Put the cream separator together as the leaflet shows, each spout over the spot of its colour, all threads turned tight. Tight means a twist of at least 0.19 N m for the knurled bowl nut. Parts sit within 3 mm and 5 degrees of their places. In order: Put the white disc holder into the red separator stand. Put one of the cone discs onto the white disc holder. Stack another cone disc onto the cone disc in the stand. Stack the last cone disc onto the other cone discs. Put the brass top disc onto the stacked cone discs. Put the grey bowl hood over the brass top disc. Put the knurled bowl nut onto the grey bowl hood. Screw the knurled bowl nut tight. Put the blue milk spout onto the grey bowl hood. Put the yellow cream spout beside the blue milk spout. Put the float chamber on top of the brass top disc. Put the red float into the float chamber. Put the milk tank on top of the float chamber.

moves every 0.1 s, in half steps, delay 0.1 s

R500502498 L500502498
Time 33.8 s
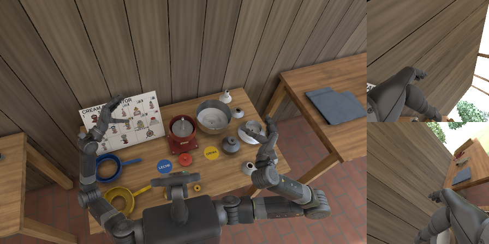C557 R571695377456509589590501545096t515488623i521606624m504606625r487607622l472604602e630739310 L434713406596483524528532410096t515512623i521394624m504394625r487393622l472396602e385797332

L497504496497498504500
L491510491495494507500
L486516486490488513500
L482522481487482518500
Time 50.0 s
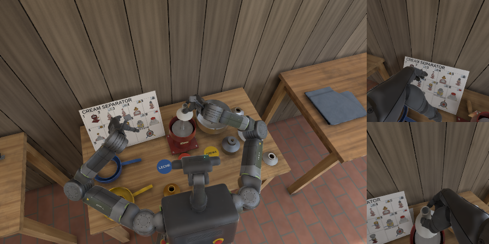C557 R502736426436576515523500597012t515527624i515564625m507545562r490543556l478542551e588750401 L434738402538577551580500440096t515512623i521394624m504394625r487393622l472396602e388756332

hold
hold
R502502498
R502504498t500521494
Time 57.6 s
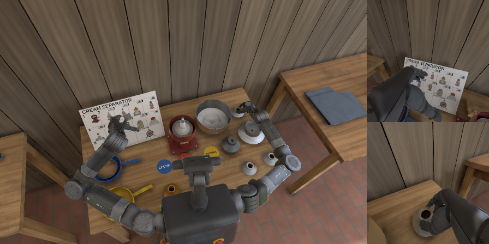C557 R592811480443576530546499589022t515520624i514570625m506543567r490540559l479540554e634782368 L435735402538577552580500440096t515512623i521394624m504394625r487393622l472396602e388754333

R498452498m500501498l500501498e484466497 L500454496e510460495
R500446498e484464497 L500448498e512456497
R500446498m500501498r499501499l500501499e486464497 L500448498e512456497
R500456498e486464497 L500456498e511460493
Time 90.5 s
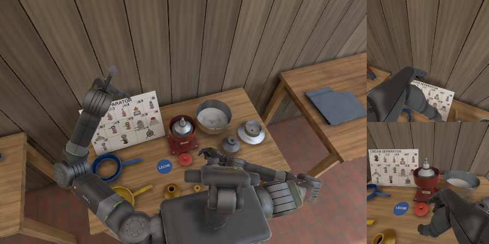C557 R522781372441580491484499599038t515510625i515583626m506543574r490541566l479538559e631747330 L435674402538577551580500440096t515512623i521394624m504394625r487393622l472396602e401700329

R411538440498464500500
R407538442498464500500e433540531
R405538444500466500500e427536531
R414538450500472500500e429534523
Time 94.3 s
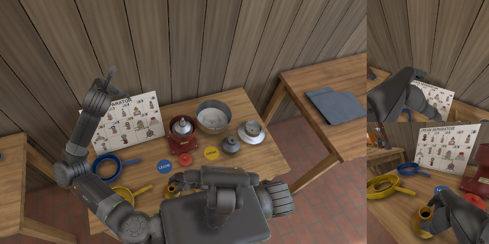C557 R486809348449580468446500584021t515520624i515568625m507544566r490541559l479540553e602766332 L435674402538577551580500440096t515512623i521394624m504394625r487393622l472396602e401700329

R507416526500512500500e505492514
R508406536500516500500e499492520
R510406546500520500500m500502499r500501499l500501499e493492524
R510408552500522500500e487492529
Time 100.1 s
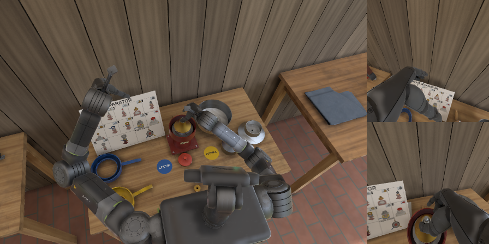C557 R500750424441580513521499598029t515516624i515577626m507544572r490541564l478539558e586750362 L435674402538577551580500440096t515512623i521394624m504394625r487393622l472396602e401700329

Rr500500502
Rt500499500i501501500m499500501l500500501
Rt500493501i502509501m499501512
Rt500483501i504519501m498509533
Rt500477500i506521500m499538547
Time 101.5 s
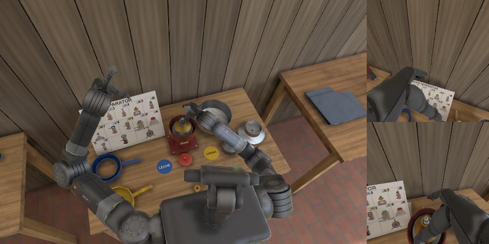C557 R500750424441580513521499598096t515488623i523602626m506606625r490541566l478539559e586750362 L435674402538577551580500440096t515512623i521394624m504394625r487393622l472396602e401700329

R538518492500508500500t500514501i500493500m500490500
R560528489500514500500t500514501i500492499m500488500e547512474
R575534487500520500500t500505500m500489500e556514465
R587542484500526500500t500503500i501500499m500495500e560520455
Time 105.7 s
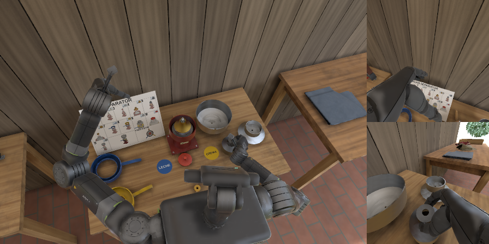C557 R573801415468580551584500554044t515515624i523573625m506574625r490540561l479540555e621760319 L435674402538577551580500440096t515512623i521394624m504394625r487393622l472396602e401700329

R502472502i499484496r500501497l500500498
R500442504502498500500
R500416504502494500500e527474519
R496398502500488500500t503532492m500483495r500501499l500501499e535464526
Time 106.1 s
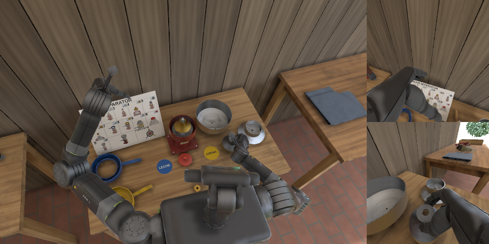C557 R573794415467580550584500555044t515515624i524573625m506574625r490541557l479540552e623757321 L435674402538577551580500440096t515512623i521394624m504394625r487393622l472396602e401700329

R490390502500482500500e534462532
R480386503500480500500e526464539
R472388503500478500500r499501499l500501499e516466545
R464390506500478500500e504470554
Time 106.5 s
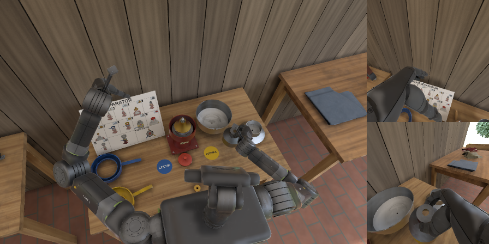C557 R571774415462580547577500563044t515515624i524573625m507574625r490542557l478541552e628751326 L435674402538577551580500440096t515512623i521394624m504394625r487393622l472396602e401700329

R454396506500476500500e493476560
R446398508500474500500e481480567
R440404509500474502500e469482571
R434406511500474502500e459482576
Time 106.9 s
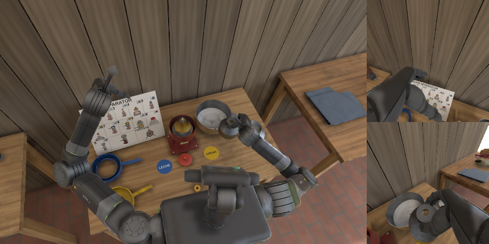C557 R562752416455580539566500575044t515515624i524573625m507574625r490542556l478542551e627746338 L435674402538577551580500440096t515512623i521394624m504394625r487393622l472396602e401700329

R428412511500474500500e450480580
R422418512500474500500e440476581
R414426512500474500500e431476577
R407438514500474502500e425476570
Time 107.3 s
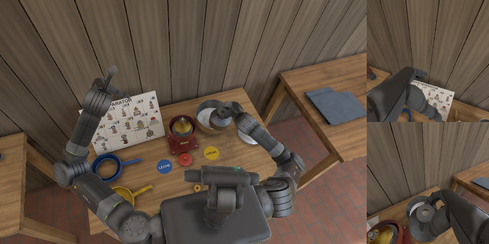C557 R544731419448580529548500588044t515515624i524573625m507574625r490542556l478542551e613740359 L435674402538577551580500440096t515512623i521394624m504394625r487393622l472396602e401700329

R399456515502476502500e421480560
R392478513502478500500e420488550
R390500513500480500500e422496536
R394516513500482502500e429500523
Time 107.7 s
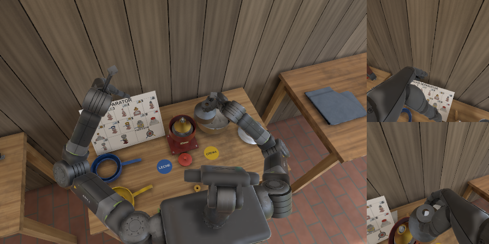C557 R523724422444580520533500594044t515515624i524573625m507574625r490542556l478542551e596738370 L435675402538577551580500440096t515512623i521394624m504394625r487393622l472396602e401700329

R402522512500484502500
R420526510502488500500
R444524507502492502500
R468520503
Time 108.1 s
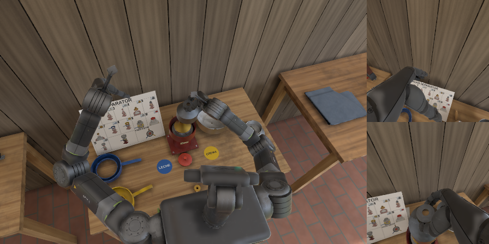C557 R504729424442580514523500597044t515515624i524573625m507574625r490542556l478542551e585738372 L434675402538577551580500440096t515512623i521394624m504394625r487393622l472396602e401700329

Rt504532491
R500502498500500500500
hold
hold
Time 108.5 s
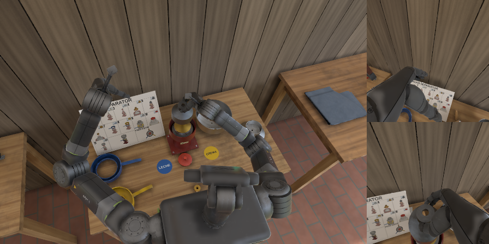C557 R501731425441580513522500598044t516515624i524573625m507574625r490542556l478542551e584739372 L435674402538577551580500440096t515512623i521394624m504394625r487393622l472396602e401700329

R504514496
R506532494502500498500
R504550494502500494500
R500558496502500492500
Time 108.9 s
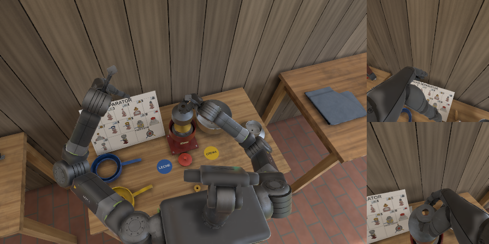C557 R501734424442580513522500598044t516515624i524573625m507574625r490542556l478542551e585741370 L435675402538577551580500440096t515512623i521394624m504394625r487393622l472396602e401700329

R498564498
R500568498e513524477
R502566498e515522477
R502562498e513520479
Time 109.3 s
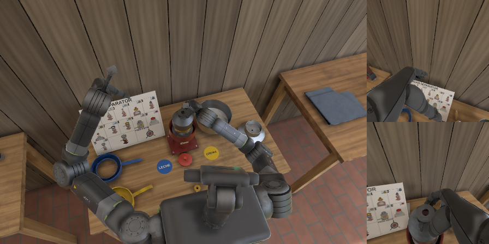C557 R501747424445582514522498598044t516515624i524573625m507574625r490542556l478542551e587746366 L434675402538577551580500440096t515512623i521394624m504394625r487393622l472396602e401700329

R502552498
R500538498
R502522498
R502514498
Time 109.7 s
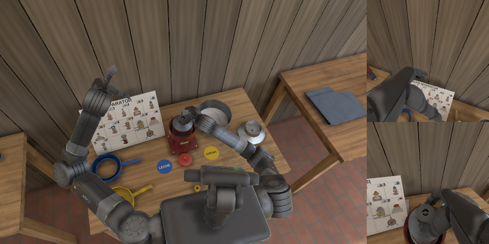C557 R501758424445582514522498598044t516515624i524573625m507574625r490542556l478542551e589750362 L435675402538577551580500440096t515512623i521394624m504394625r487393622l472396602e401700329

R502510498
R502506498
R500506498
R500506498
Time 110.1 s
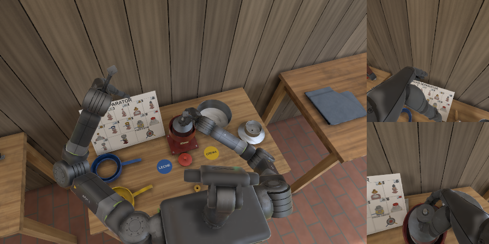C557 R501760424445582514522498598044t516515624i524573625m507574625r490542556l478542551e589751361 L435674402538577551580500440096t515512623i521394624m504394625r487393622l472396602e401700329

R502506498
hold
hold
hold
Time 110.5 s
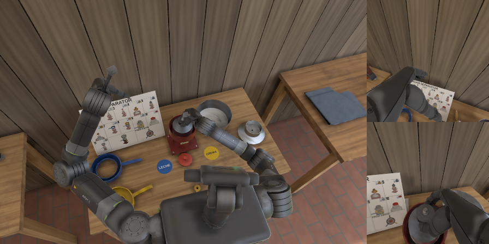C557 R501761424445582514522498598044t516515624i524573625m507574625r490542556l478542551e589751361 L435674402538577551580500440096t515512623i521394624m504394625r487393622l472396602e401700329

Rt501517498i499492499m499491498
Rt499500500i500499500m500499500
R500498500t500499500i500501500m500501500
R500494498t500499500i500502500m500502500
R502480498t500499500i500502500m500502500
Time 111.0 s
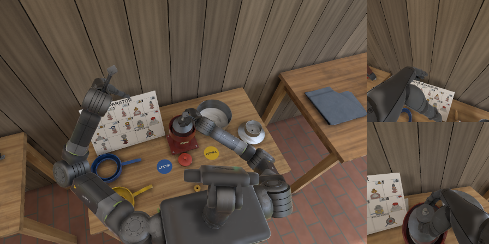C557 R501761424445582514522498598047t516513624i524575626m507575626r490542556l478542551e589751361 L435675402538577551580500440096t515512623i521394624m504394625r487393622l472396602e401700329

R506464494t500498500i500503500m500503500
R509444482500494496500t500494500i500508500m500508500r500500503l500499503
R514436465500486494500t500496500r500499504
R519460445498476490500t499499500r501497504l501498506e535476510
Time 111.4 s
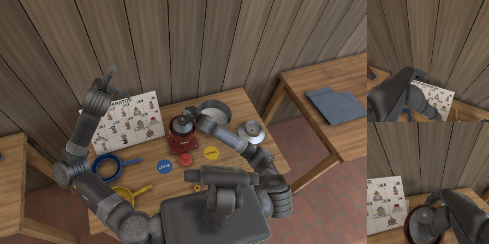C557 R502754422445583513520498598054t516510624i524579626m507579626r490542557l478541551e589749363 L435674402538577551580500440096t515512623i521394624m504394625r487393622l472396602e401700329

R523490427497468488500r500499505e548484498
R520514423497464486500r500499505l500500503
R519526429499464486500r500500504l500500502
R515530437499464488500
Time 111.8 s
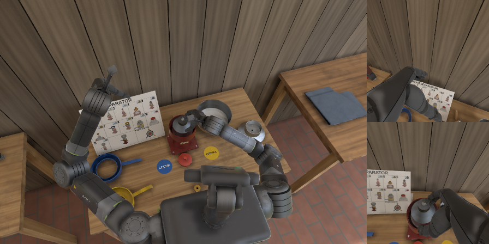C557 R506750409451587501500498600060t515509624i524584626m507584626r490540563l478539557e597745363 L435674402538577551580500440096t515512623i521394624m504394625r487393622l472396602e401700329

R513532441501464488500r500500502l501500501
R513534443501466488500r500500501l501500501
R512536447503466488500
R512538449503466488500
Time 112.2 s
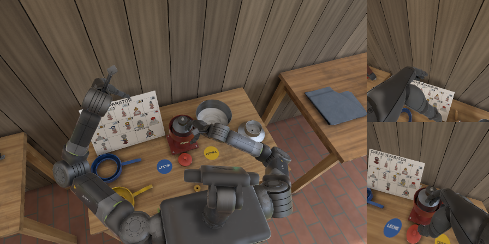C557 R509756396460591491475498597060t515509624i524584626m507584626r490540566l479540559e605745359 L435674402538577551580500440096t515512623i521394624m504394625r487393622l472396602e401700329

R512538451503464486500
R510538451505464488500
R510540453505464488500
R510542453506466490500
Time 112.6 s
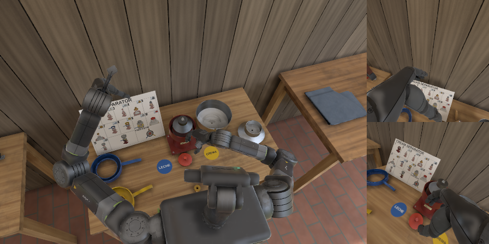C557 R512764386472595486451499587060t515509624i524584626m507584626r490540566l479539559e611744357 L435674402538577551580500440096t515512623i521394624m504394625r487393622l472396602e401700329

R510544455508466490500
R508546456510466490500
R508546456510466490500
R510548453510464492500
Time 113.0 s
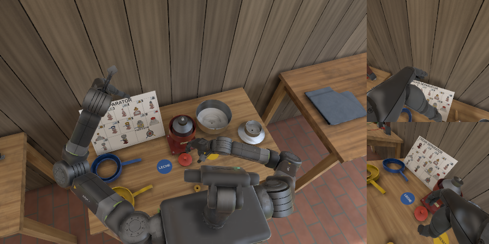C557 R514773376483598485431499572060t515509624i524584626m507584626r490540566l479539559e615744354 L435674402538577551580500440096t515512623i521394624m504394625r487393622l472396602e401700329

R512550453510464492500
R510552453510466492500
R510554451510466492500e512498491
R512558449512466493500
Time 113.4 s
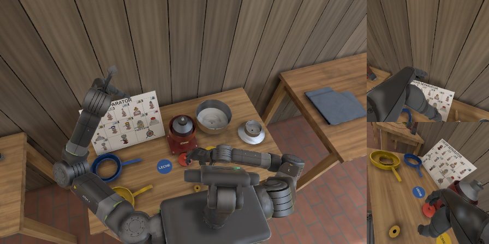C557 R516785366494599490413500550060t515509624i524584626m507584626r490540566l479539559e619744351 L435674402538577551580500440096t515512623i521394624m504394625r487393622l472396602e401700329

R514562449512466495500
R512566447510468496500
R512564451510472498500
R508556464508480498500
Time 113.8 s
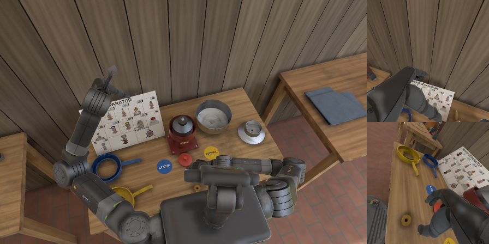C557 R519796357499600496405500531060t515509624i524584626m507584626r490540566l479539559e621745348 L435674402538577551580500440096t515512623i521394624m504394625r487393622l472396602e401700329

R507546478
R504526490
R502510496
R500502498500500500500
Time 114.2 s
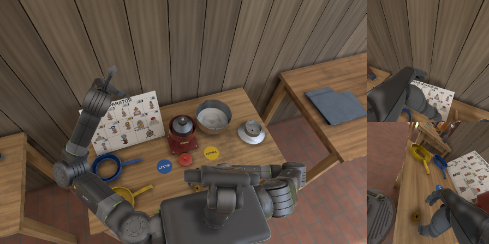C557 R520805351500600500402500522060t515509624i524584626m507584626r490540566l479539559e621747344 L435674402538577551580500440096t515512623i521394624m504394625r487393622l472396602e401700329

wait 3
R500500502
hold
R500502502
hold
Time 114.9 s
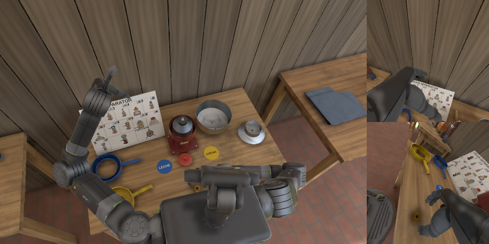C557 R520805351500600500402500522060t515509624i524584626m507584626r490540566l479539559e621747344 L435674402538577551580500440096t515512623i521394624m504394625r487393622l472396602e401700329

hold
hold
R500516500t500505500i500495500m500494500
R498534500500498502500
R498552500t500505500i500495500m500494500
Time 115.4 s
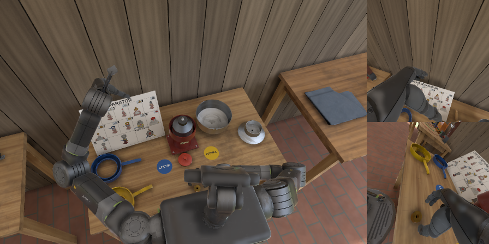C557 R520806352500600500402500522058t515510624i524583626m507583626r490540566l479539559e621747344 L435674402538577551580500440096t515512623i521394624m504394625r487393622l472396602e401700329

R500556500t500504500i500495500m500494500
R500552500t500504500i500495500m500494500
R500542500t500504500i500494500m500494500
R500524500t500504500i500494500m500494500
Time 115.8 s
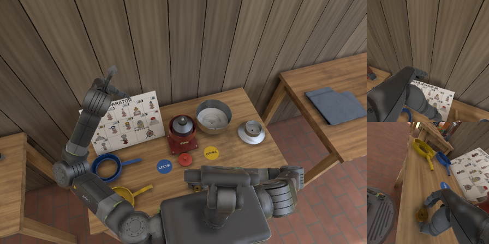C557 R520818352500600500402500521043t515517624i524575626m507574626r490540566l479539559e619751342 L435674402538577551580500440096t515512623i521394624m504394625r487393622l472396602e401700329

Rt500504500i500494500m500494500
Rt500504500i500494500m500494500
Rt500505500i500494500m500494500
Rt500499500i500494500m500494500
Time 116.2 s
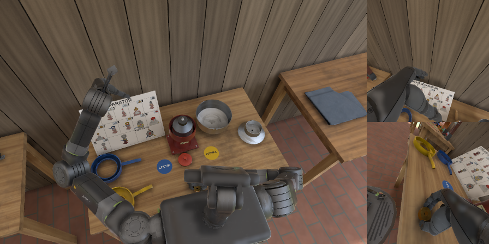C557 R520819352500600500402500521033t515520625i524568626m507567626r490540566l479539559e619751341 L435674402538577551580500440096t515512623i521394624m504394625r487393622l472396602e401700329

Rt500503499i499498499m500498499
Rt501510498i499497499m499497498r500500498l500500499
Rt501517497i499496498m499496497r500500497l500500497
Rt501517497i499493498m499494497
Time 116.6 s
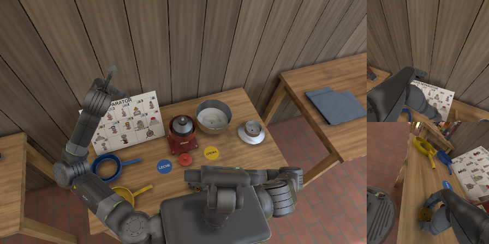C557 R520819352500600500402500521030t515521624i524566626m506565626r490540565l479539559e619751341 L435674402538577551580500440096t515512623i521394624m504394625r487393622l472396602e401700329

Ri499492498m500492497r500500497l501500498
Ri499491498r500500497l501501498
Rl501501498
Rr500500497l500500498
